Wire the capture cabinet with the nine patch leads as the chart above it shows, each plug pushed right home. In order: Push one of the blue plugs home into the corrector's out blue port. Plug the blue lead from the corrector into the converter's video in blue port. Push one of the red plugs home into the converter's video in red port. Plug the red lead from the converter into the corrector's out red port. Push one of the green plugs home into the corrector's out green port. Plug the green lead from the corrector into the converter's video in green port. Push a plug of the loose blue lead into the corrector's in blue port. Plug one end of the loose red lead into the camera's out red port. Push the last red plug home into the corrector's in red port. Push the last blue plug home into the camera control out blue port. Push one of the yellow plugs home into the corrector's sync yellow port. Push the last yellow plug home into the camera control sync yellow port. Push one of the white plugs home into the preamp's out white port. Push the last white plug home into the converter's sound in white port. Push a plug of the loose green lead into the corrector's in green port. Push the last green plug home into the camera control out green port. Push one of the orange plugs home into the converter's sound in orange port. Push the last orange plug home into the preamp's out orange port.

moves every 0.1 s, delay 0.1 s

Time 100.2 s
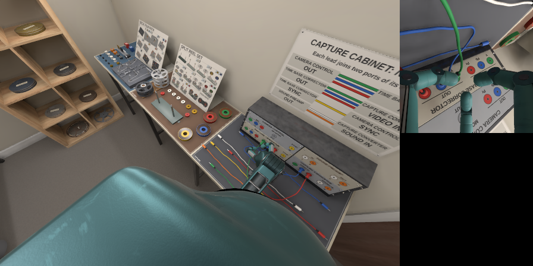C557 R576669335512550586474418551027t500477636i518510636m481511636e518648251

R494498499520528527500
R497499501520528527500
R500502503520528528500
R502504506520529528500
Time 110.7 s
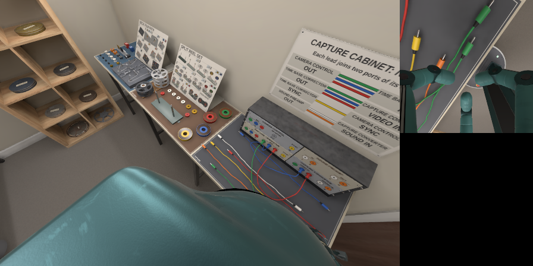C557 R586673238500600500427500432030t500474637i519511636m481511637e517649240

R496507497497504505500t500494500i509505500m491505500
R491511495494506508500t500489505i513508508m486508508
R489514493491507510500t500484514i514508514m486508514
R490515493492507510500i509505512m491505512
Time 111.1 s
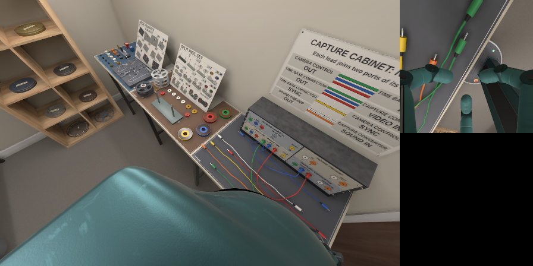C557 R582678236489599492422487439055t500465642i531518643m469518644e517649240

R495515497495505506500i506504508m494504508
R499515500
R500511501
R500506500t500499500
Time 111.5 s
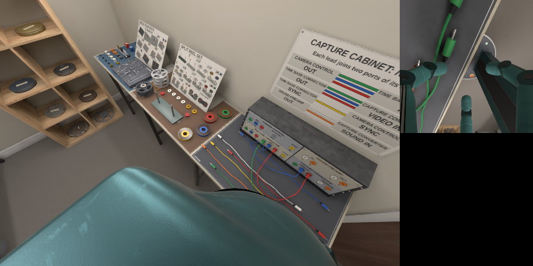C557 R581684235483598488420479443069t500458651i538522651m462522651e516649241

Rt500498500
R500501499
R500501495t500497501
R501501491t500496501
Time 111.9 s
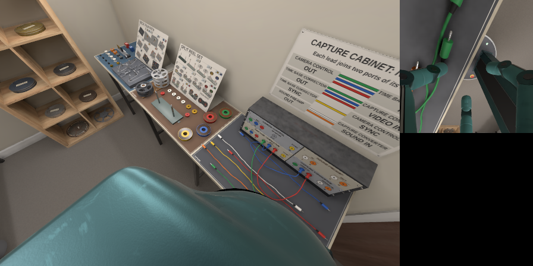C557 R581684234484598489421480443070t500458651i538522651m462522652e516649240

R501501488
R500501488
hold
R501501500
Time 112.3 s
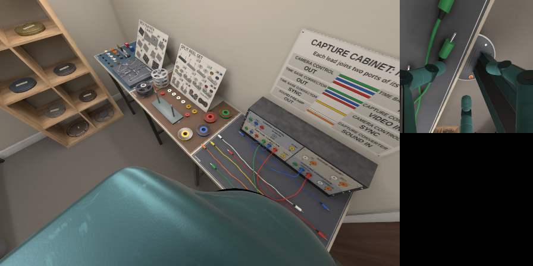C557 R581684231484598489421480443071t500455651i538522651m462522652e516649240

R501499502
R500496501
R500489500t500500501
R501483500t500504496i498499496m502499496
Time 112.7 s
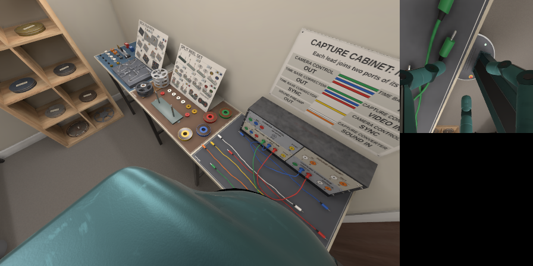C557 R581682231484598488420480443071t500455652i538522651m462522652e517649240

R508483502503498496500t500508491i493496489m507496489
R516486504507496492500t500512486i490494486m510494486
R519488505508496490500t500511489i490494489m510494489
R518489505508496490500t500509493i491495494m509495494
